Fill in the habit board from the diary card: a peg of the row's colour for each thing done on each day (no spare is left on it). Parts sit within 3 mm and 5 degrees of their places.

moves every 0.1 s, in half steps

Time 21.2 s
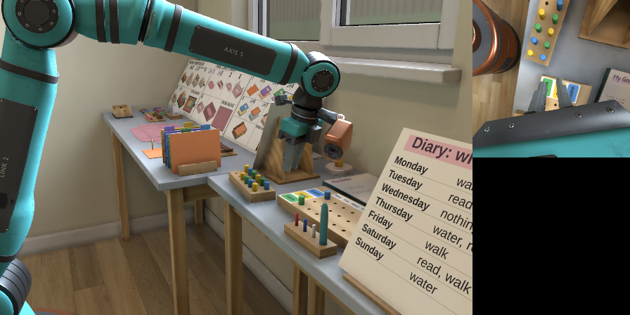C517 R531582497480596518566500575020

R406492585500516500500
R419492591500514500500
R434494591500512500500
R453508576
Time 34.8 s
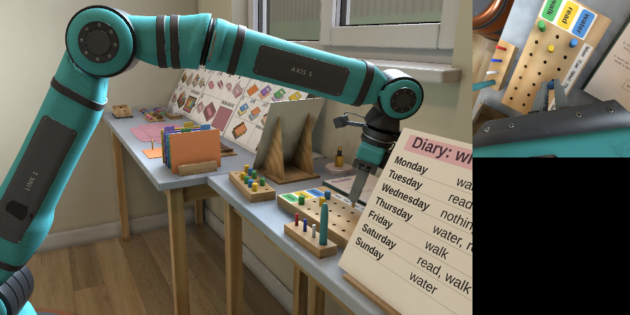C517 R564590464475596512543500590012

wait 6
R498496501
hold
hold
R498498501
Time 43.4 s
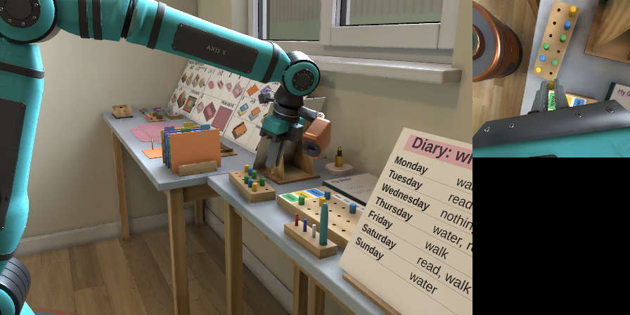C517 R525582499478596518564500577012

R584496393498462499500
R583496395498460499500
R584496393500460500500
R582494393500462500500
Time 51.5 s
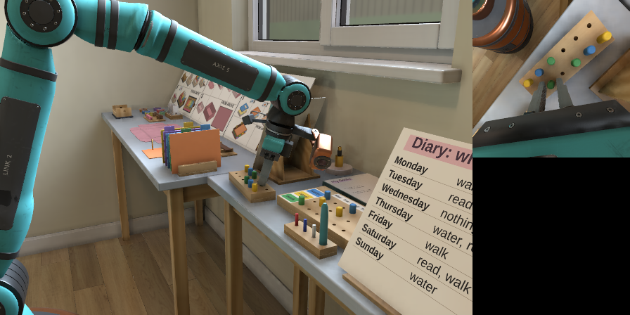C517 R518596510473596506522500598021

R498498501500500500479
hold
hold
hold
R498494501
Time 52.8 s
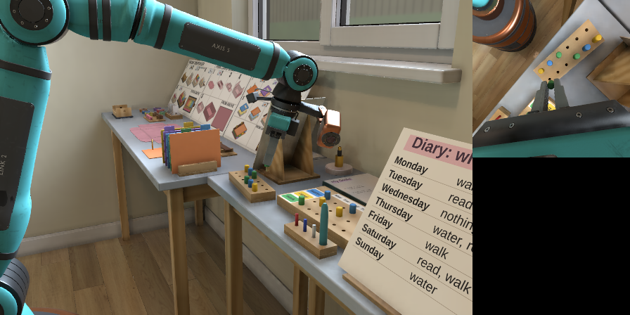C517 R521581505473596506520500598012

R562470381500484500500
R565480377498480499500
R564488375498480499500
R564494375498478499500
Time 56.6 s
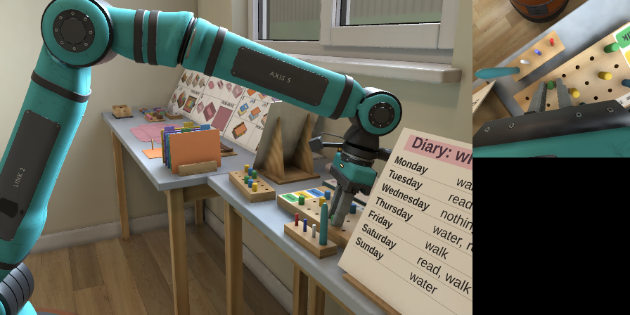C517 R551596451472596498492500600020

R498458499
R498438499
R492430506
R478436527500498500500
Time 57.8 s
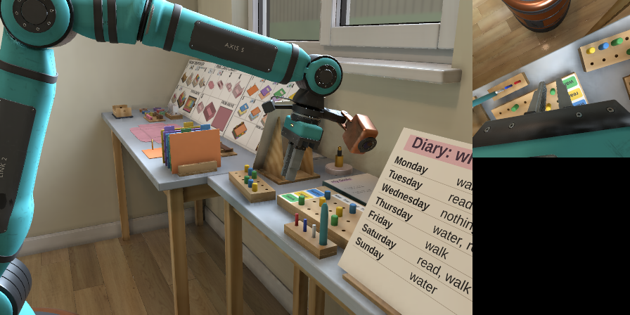C517 R530582478473596494480501598020

R421490600502486501500
R424492596500488500500
R430498588500490500500
R444512571
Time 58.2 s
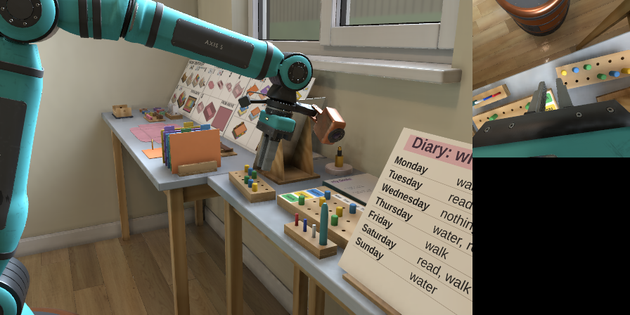C517 R516581496474596491472501596020

R460526551502496501500
R477538529
R488542513
R495534503
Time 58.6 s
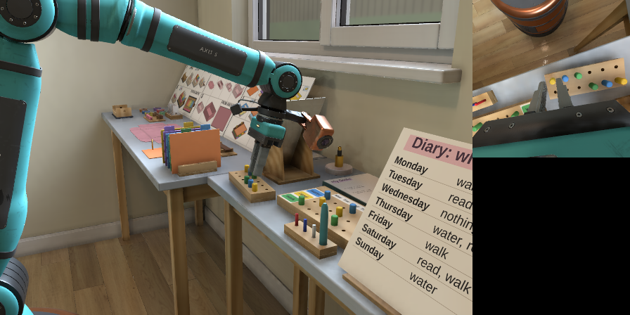C517 R513588501474596492471500596020

R498522499
hold
hold
hold
R498500501
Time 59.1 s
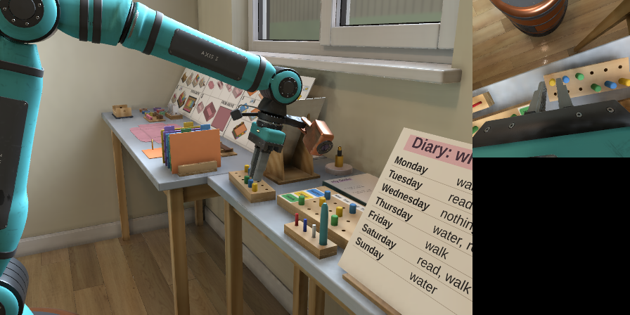C517 R513590501473596492471500596020

R498512501
R498524501
R498530501
R498528501
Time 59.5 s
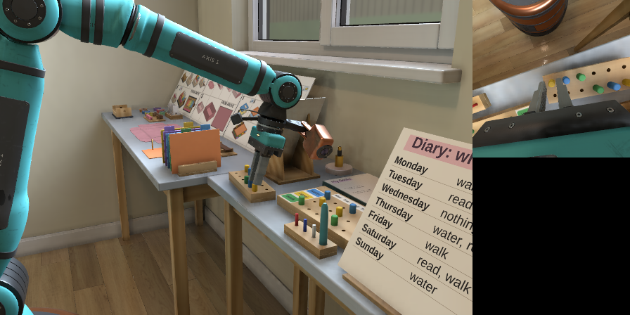C517 R513593501473596492471500596020

R498518499
R498510499
hold
hold
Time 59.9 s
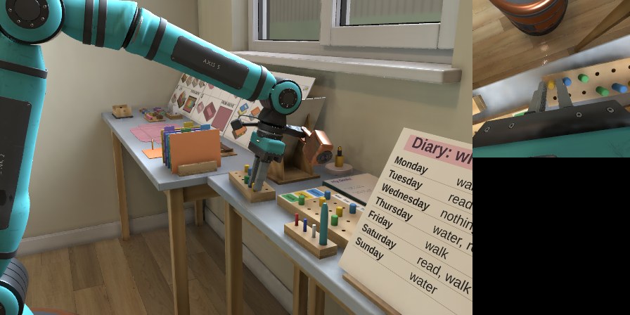C517 R513596501473596492471500596020

hold
R498498501500500500480
hold
hold
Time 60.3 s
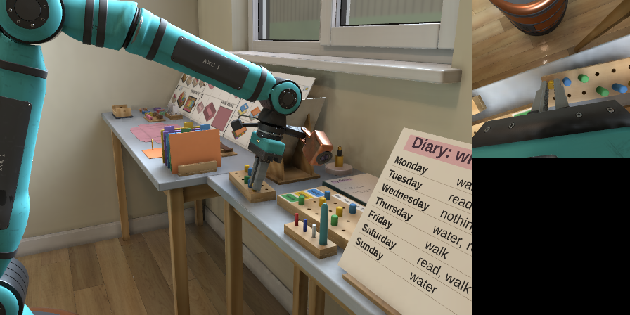C517 R513596501473596492471500596012

hold
R498488499
R498472499
R498450499
R498434499
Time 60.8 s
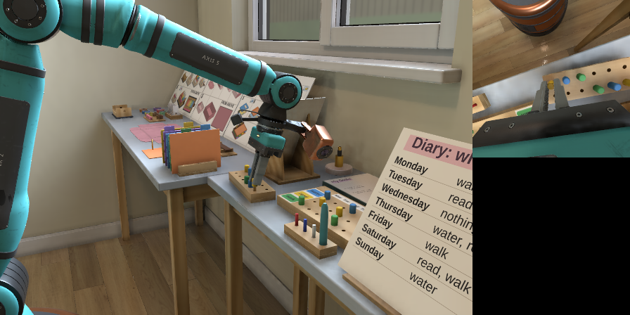C517 R513592501474596492471500596012

R507428490
R526430470500498500500
R547440447
R565454427500496500500
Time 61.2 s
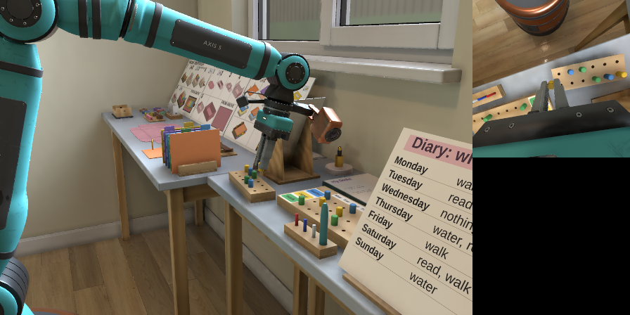C517 R518581495474596492470499595012

R575466414500494500500
R582476407498492499500
R585482404498492499500
R586488405498492499500
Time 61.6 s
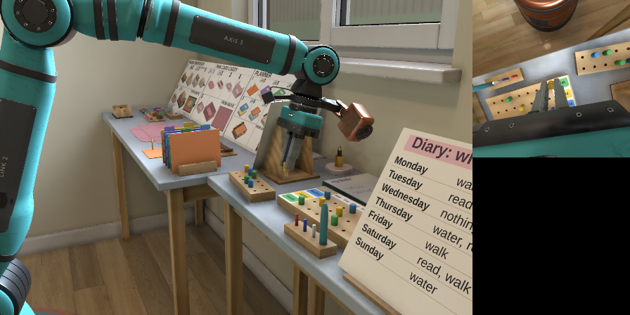C517 R532577480474596491466499594012

R584492406500492500500
R584498406498492499500
R585502404499492498500
R585506404499494498500
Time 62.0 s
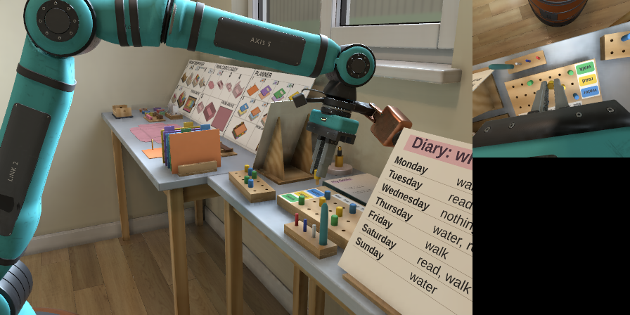C517 R546577464474596490462500592012

R582512407500494500500
R578518412500494500500
R566526426
R547536445
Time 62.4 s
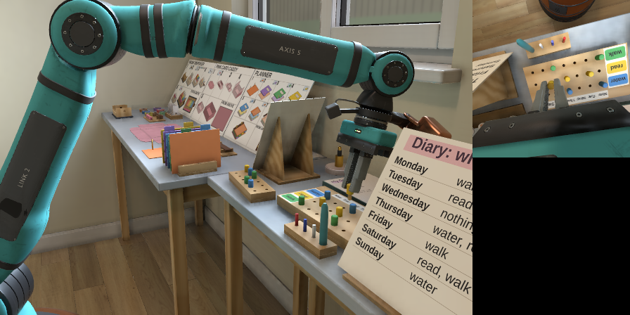C517 R558580452474596490460499591012

R529544465498498499500
R513548483
R504544493
R499532498
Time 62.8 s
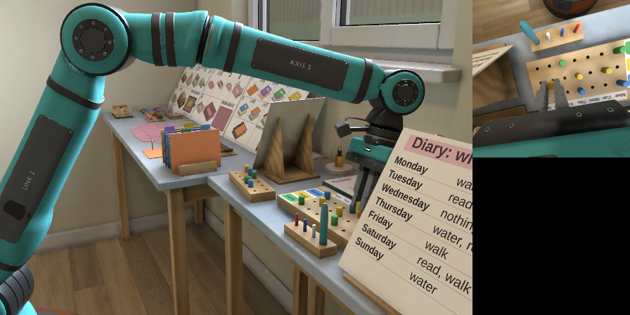C517 R562589447474596489459500591012

R498516499
R498506501501500498500
hold
hold
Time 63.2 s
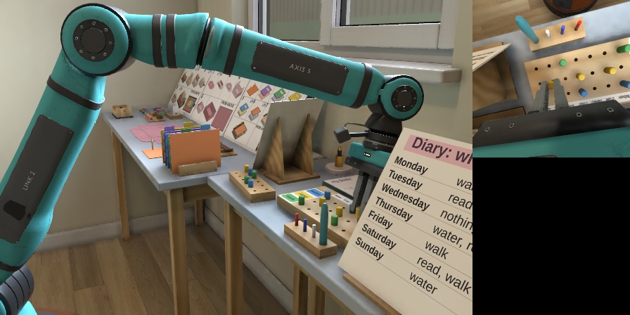C517 R562591447475596489459500591012

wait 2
R498502501
R498506501
R497510503
R498510501
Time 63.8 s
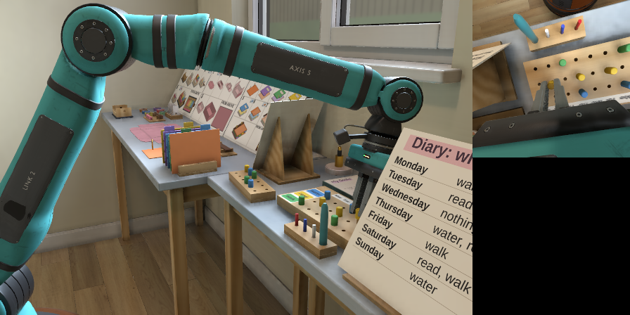C517 R562592447475596489459500591012

R498510501
R498510499
R498510499
R498512501
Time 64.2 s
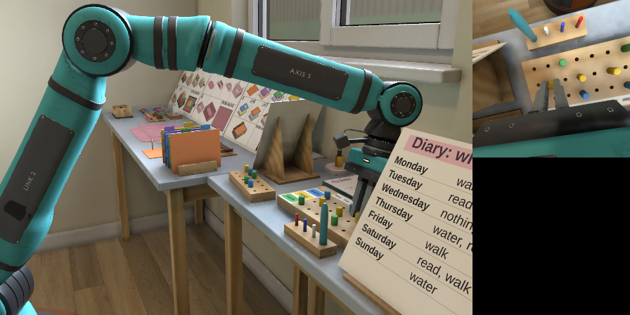C517 R562594447475596489459500591012

R498512501
R498512501
hold
hold
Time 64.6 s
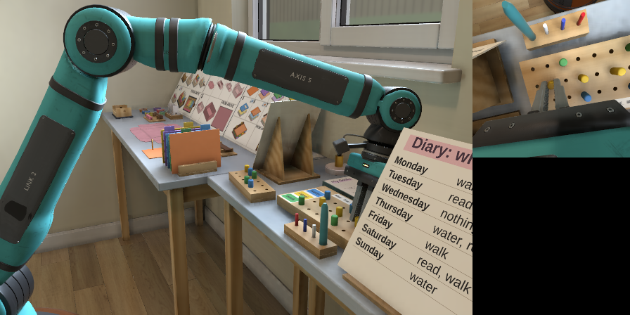C517 R562596447475596489459500591012

hold
R498498501500500500514
R498498501500500500509
hold
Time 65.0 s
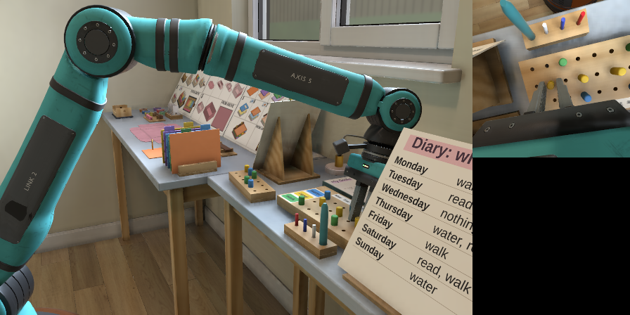C517 R562596448475596489459500591021

hold
R498492499
R498476499
R498458499
R496438499
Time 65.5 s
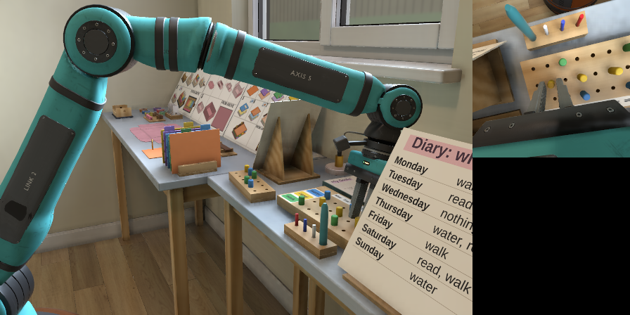C517 R562594448475596489459500591021

R491430508501502498500
R472436531501508498500
R449450560501516496500
R428470587501528496500
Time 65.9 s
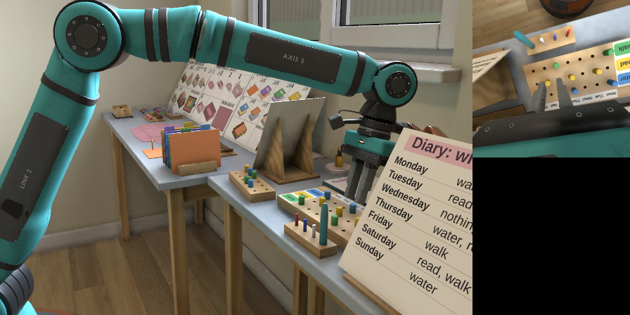C517 R559584452475596490462500593021

R418482603502536494500
R415492604502542494500
R416496602502546492500
R420498595502548492500
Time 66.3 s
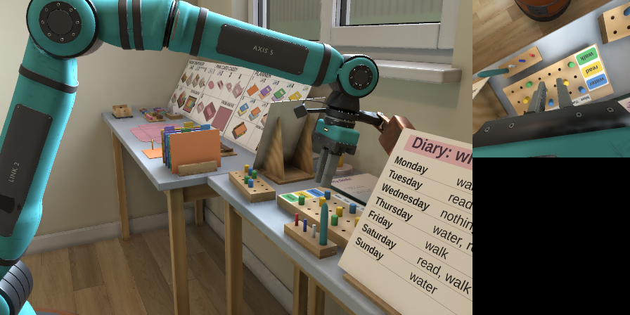C517 R545582468477597496484501599021

R423498592503548490500
R425496591500548492500
R426494589500548492500
R427494591500548492500
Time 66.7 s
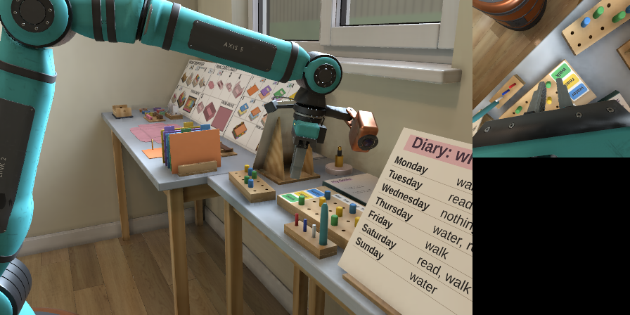C517 R533582484482598502512500599021

R425494593498548491500
R421492598498546491500
R416492600498544493500
R416496600498540493500
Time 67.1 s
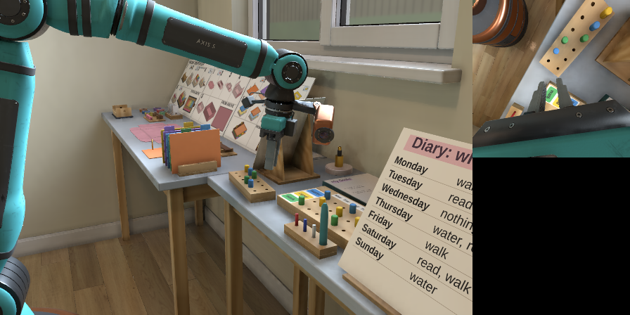C517 R521581500488599505538500592021

R423502592499534496500
R438514576499524496500
R455528553501516498500
R474538530
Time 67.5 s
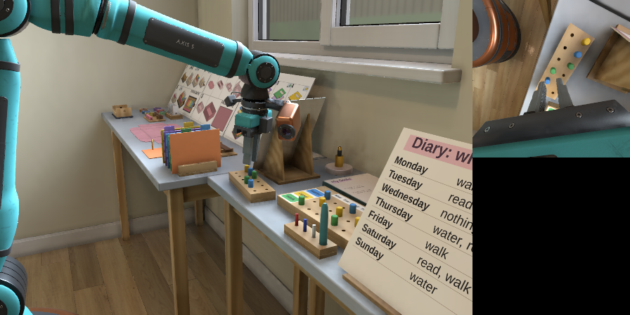C517 R510584513492599505553500585021

R486542513
R495532503
R498520501
R498508499500500500500
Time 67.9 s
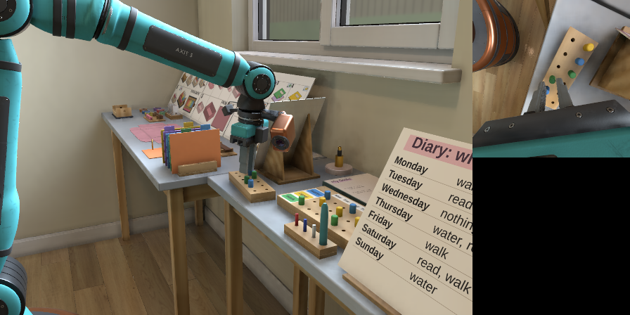C517 R508590515491599506554500584021

hold
R498498499
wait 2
R499498502
R499502504
R499512504
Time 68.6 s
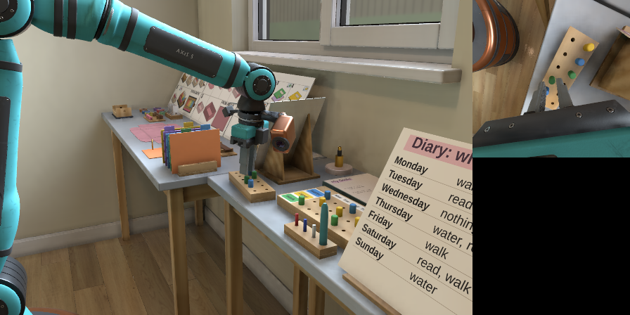C517 R508590515491599506554500584021

R497524503
R498528501
R498528499
R498520499
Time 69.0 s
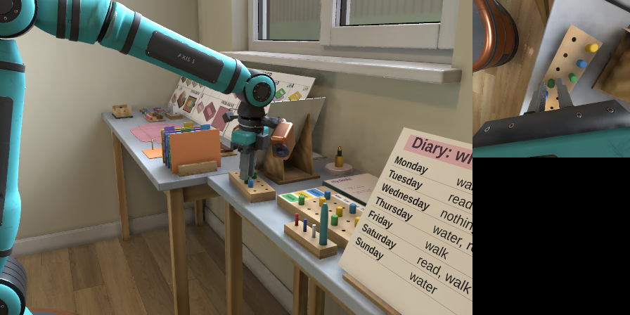C517 R508595515491599506554500584021

R498512499
hold
hold
R498498499500500500479
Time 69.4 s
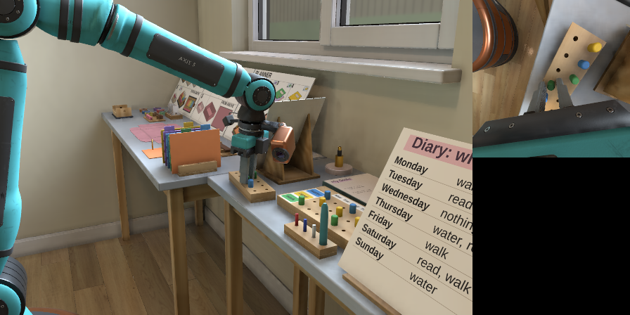C517 R508597515491599506554500584021

hold
hold
hold
R498494499
R498480499
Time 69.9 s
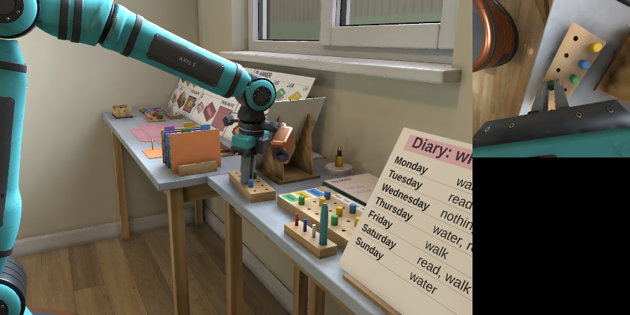C517 R508597515491599506554500584012

R498462499
R498442499
R499432496
R507436469500494500500
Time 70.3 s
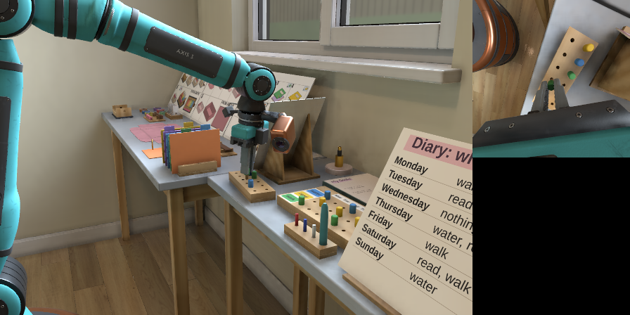C517 R508589515491599506554500584012

R515446434500486500500
R527466400500474500500
R537482382500466500500
R545494376498458499500
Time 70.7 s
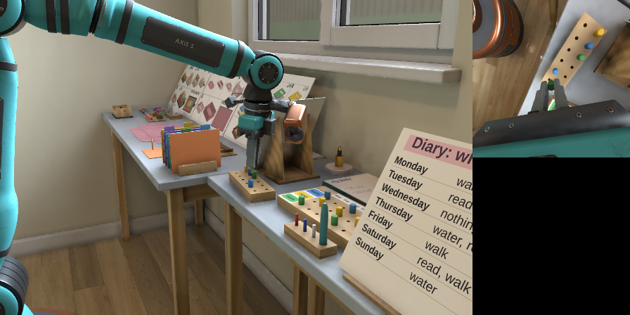C517 R511582504491599505546500589012

R551498377498456499500
R553498384498452499500
R554498393500452500500
R557496400501452498500
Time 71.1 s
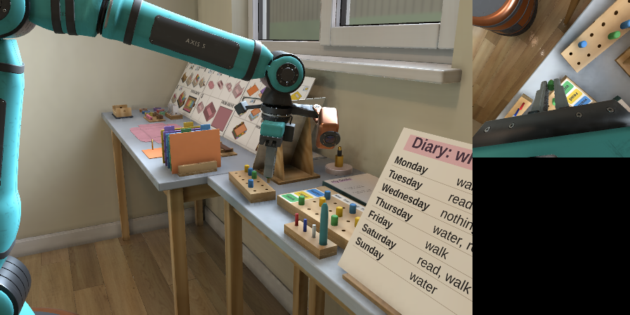C517 R520582484489599503522500598012

R560498403499452498500
R564494404499452498500
R568494405498452499500
R576494404498452499500
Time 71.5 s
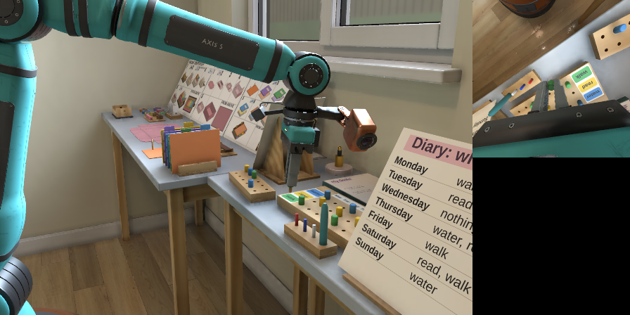C517 R532582466490599500491499600012

R583494401500454500500
R586496405500458500500
R585500410500464500500
R571512429499474498500
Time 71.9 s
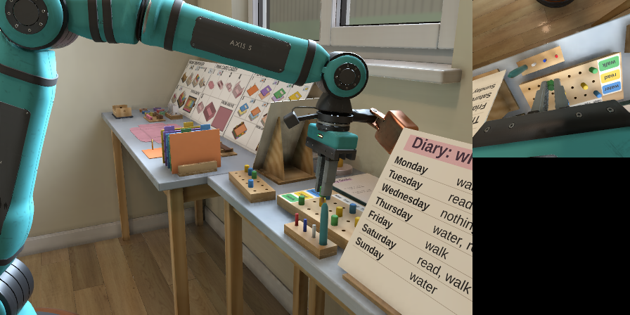C517 R545581452489599497468499595012

R553526449499482498500
R531538472
R512542487
R504536495
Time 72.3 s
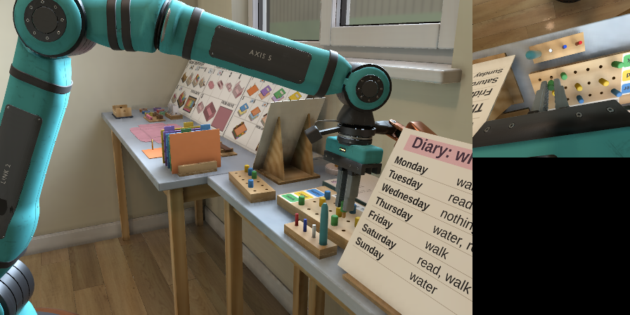C517 R554587444490599496459500591012

R498524499
R498512499
hold
hold
